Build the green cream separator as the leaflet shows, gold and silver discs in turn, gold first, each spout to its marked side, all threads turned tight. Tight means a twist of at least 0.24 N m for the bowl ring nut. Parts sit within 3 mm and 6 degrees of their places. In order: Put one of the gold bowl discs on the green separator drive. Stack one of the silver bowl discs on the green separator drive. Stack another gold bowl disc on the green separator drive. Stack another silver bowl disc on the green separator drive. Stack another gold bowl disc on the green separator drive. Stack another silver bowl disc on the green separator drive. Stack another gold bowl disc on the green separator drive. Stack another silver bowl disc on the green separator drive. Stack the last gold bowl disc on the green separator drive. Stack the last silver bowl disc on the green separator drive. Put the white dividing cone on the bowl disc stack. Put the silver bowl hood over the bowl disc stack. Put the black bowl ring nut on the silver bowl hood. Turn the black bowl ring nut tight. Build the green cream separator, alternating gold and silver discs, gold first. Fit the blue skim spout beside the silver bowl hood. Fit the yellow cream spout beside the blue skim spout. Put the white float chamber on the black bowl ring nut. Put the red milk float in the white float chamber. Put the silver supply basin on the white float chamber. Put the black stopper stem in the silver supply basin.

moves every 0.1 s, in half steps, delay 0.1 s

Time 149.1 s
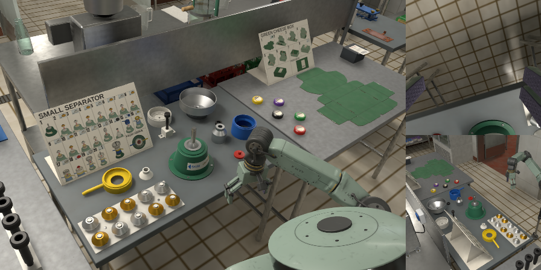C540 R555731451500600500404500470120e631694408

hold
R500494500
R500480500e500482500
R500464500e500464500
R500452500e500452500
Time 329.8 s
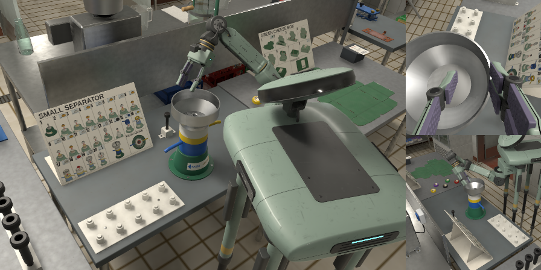C540 R499685548461576448420501560044e592695557

R448530591
R450548586
R457566577
R465582565
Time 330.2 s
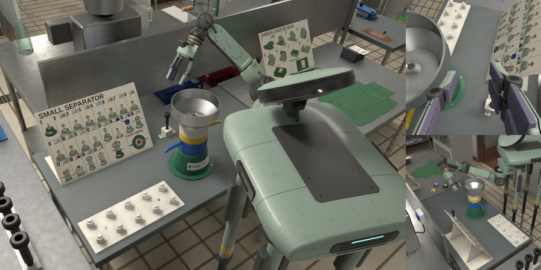C540 R488692566461576448420501560044e578696559

R470594555
R476602542
R481606533
R487608527e510550509
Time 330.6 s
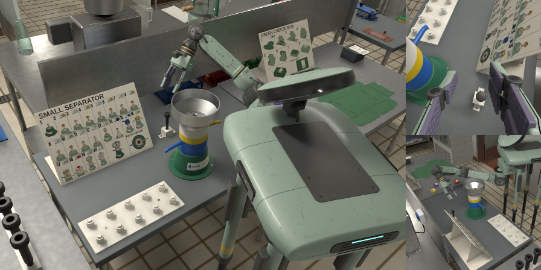C540 R482712576461576448420501560044e572704562

R490606519
R492598514
R495578510
R497548508
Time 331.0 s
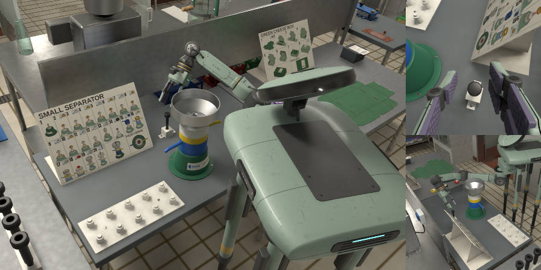C540 R480732580461576448420500560044e574715564

R499520503
hold
hold
R502522499
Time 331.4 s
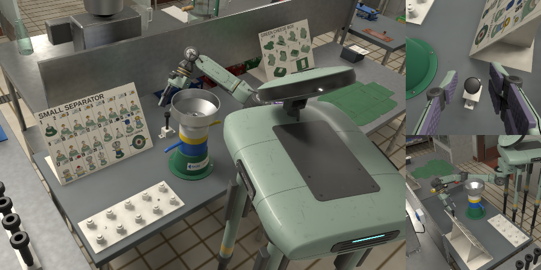C540 R480737581461576448420500561044e575719564

R501544497
R501556497
R500546500
R500530500
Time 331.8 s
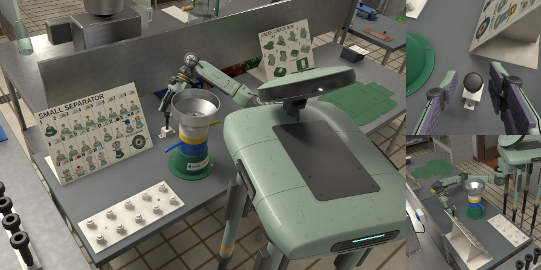C540 R480745580461576448420500561044e576723564

R500514500
hold
hold
R500500500500500500477
hold
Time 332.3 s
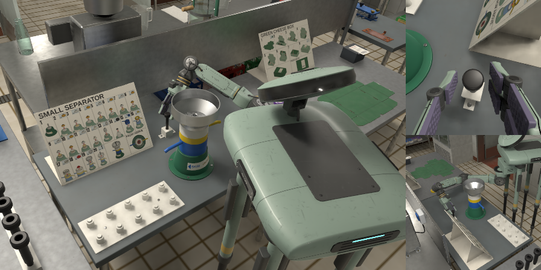C540 R480748580461576448420500561044e577725564

hold
hold
hold
hold
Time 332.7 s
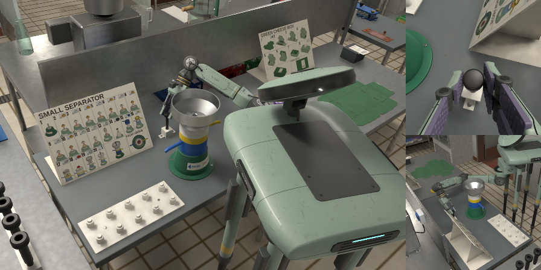C540 R480748580461576448420500561027e577725564

hold
hold
R500472500
R500442500
R500410500
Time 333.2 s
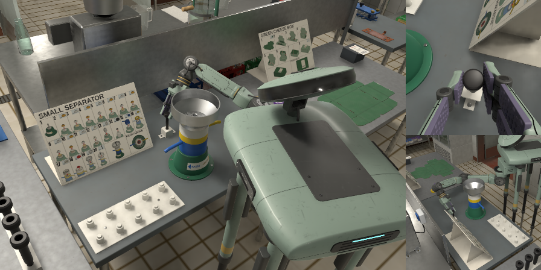C540 R480747580461576448420500561027e576724564

R500396500
R500386500
R503388497
R506386493
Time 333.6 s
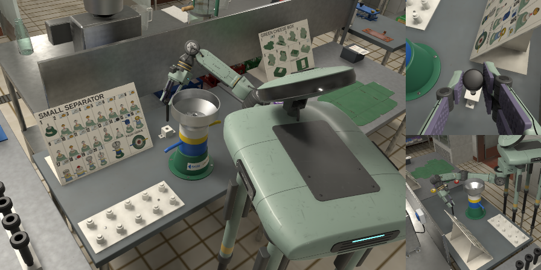C540 R480726580461576449421500561027e573713563

R512386491
R516388487
R521392483
R528396478
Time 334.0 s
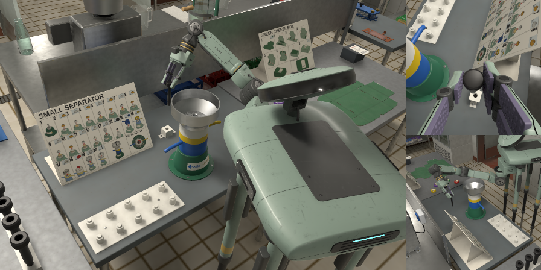C540 R483703579461576449420500561027e569700561

R534396472
R539400463500500500500
R543406457e527440470
R551412448e541440469
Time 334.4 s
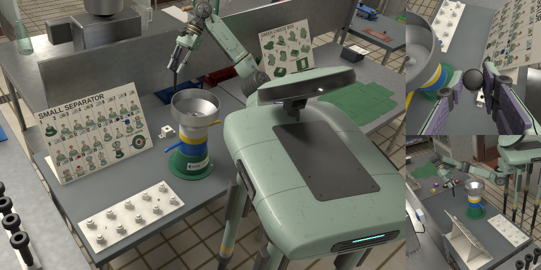C540 R489682573461576449421500561027e569688557

R551424439500500500500e552452469
R553438426
R550460418
R545490412
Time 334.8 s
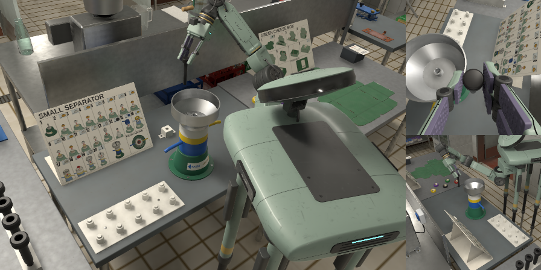C540 R500666561460577450421499561027e579678552

R540520409
R529550414e582536496
R521568423e574542497
R515568438
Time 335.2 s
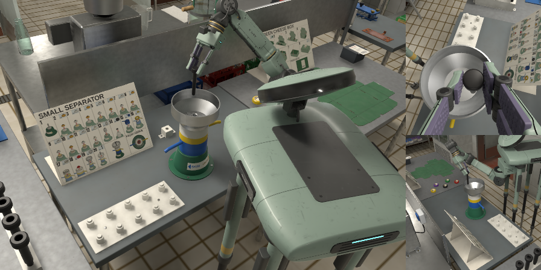C540 R508668543460577450421499561027e595681550

R509554458
R503530480
hold
R500502500
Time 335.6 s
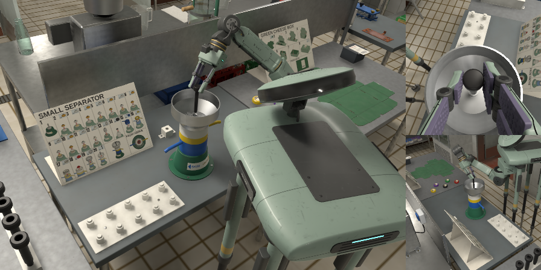C540 R510679534461577449421500561027e604688550

hold
R500502500
R498514501
R498528501
R498536501
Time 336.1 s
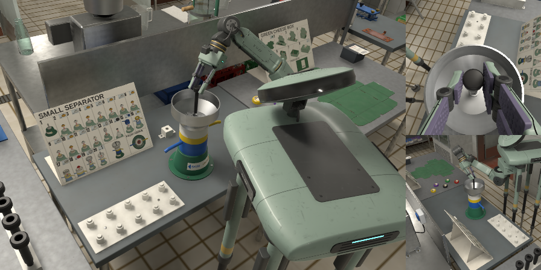C540 R510680533461577449421500561027e604688550

R500534500
R500522500
R501512502
hold
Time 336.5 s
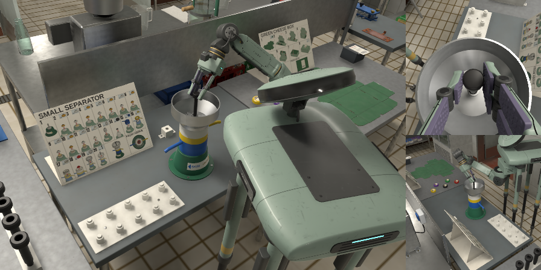C540 R510687533461576449421500561027e606692551

hold
hold
R500500500500500500517
hold
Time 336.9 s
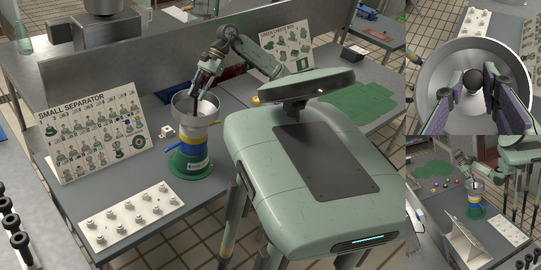C540 R510687534461576449421500561027e606693551

hold
hold
hold
hold
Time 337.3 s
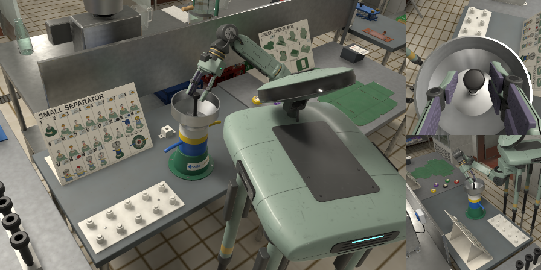C540 R510687534461576449421500561044e606693551

R502488499
R501466497
R503444501e486462491
R509436507
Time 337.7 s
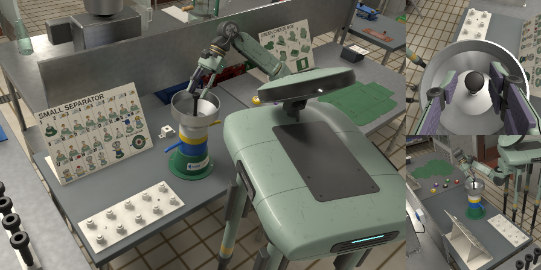C540 R510683534460576449421500561044e605691551

R523444515
R537464524
R552490533
R566512543
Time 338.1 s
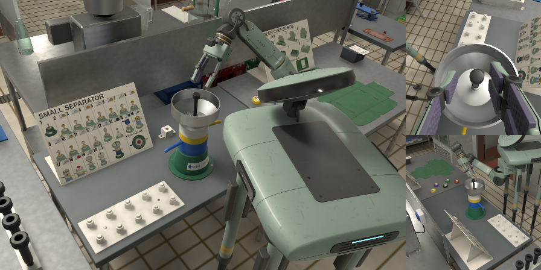C540 R515673537460576449421500561044e604686549

R564524544
R552528533
R531522520e521514494
Re511504496
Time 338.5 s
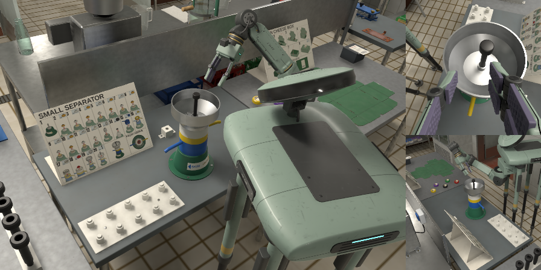C540 R527678545460576449421499561044e611692548

R503502503
hold
hold
hold
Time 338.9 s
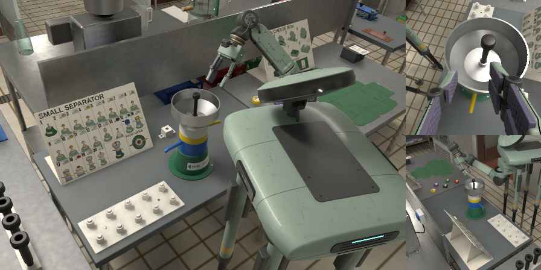C540 R528678546460576449421500561044e612692548

hold
hold
hold
hold
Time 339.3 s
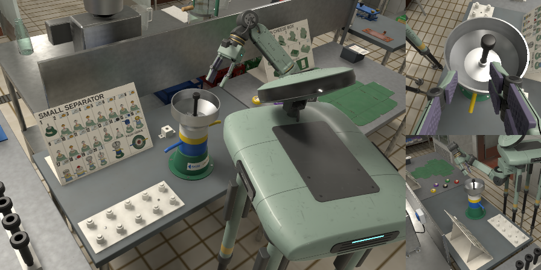C540 R528678546461576449421500561044e612692548

hold
hold
hold
hold
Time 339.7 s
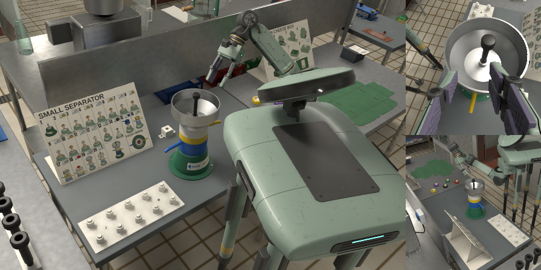C540 R528678546461576449421500561044e612692548

done
